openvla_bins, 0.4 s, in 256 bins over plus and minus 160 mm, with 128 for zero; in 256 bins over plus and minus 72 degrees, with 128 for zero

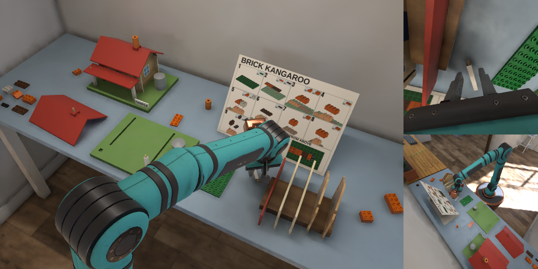R 186 125 1157, -3 51 86, -99 11 -10, 34. Base. Camera 977, 0 -68 -74

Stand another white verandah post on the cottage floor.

128 136 137 128 128 128 79 128 128 128
